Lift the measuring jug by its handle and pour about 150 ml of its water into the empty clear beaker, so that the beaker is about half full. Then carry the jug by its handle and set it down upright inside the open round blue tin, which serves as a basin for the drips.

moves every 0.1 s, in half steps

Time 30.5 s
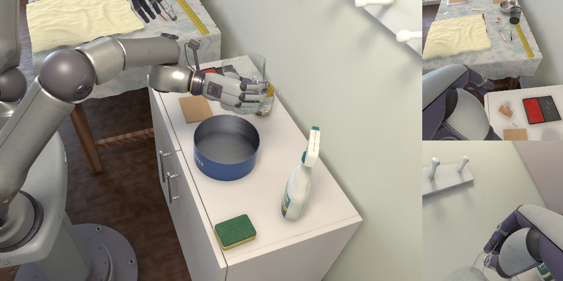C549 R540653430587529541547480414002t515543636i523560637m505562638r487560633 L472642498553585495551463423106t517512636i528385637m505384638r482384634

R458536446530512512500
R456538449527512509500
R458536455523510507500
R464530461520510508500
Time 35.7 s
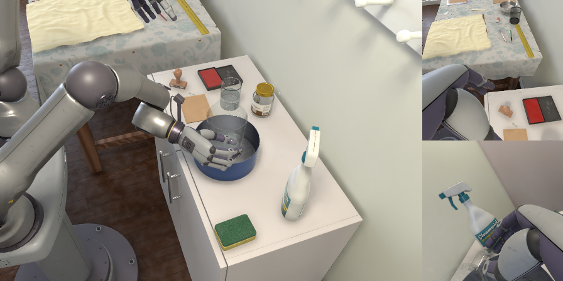C549 R526693414590535526531492405023t516532636i524571637m506572638r486571633 L472642498553585495551463423106t517512636i528385637m505384638r482384634

hold
Rr500502501
hold
R500500500497500501500r500501500
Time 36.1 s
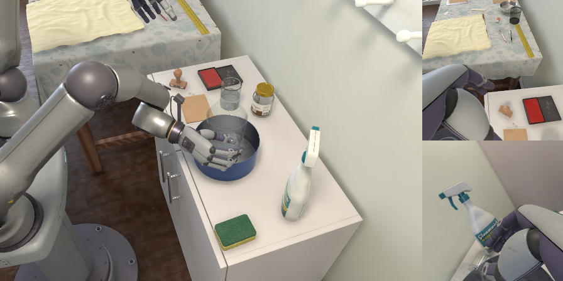C549 R526693414590535526531491405026t516530637i524572637m505573638r486573634 L472642498553585495551463423106t517512636i528385637m506384638r482384634

R500498500
R500498500495500502500
R500498500494500504500
R500498500494500504500
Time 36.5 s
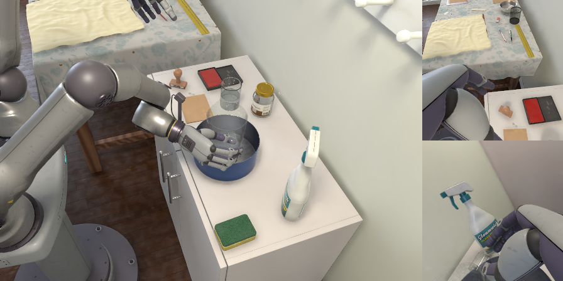C549 R526692414589538525531488406026t516530637i524572637m506573638r486574634 L472642498553585495551463423106t517512636i528385637m506384638r482384634

R498498499495500502500
R498498499495500502500
R500498500492500503500
R500498500492498503500
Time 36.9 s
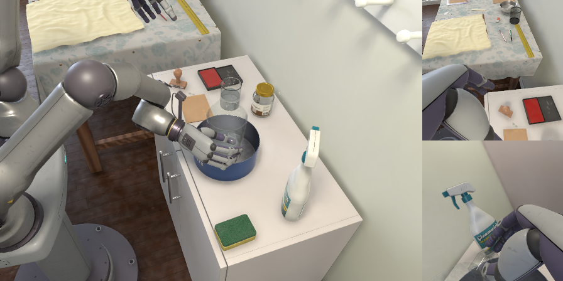C549 R526692414588541523531485406026t516530637i524572637m505573638r486574634 L472642498553585495551463423106t517512636i528385637m506384638r482384634

R500500500494498504500
R501498498494500504500
R501498498494500504500
R493496497495500502500
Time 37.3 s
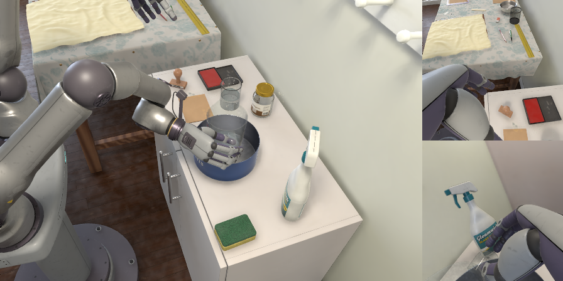C549 R526692414587544522533481407026t516530637i524572637m506573638r486574634 L472642498553585495551463423106t517512636i528385637m505384638r482384634

R481494494495500502500
R470492490
R462492487
R455488483
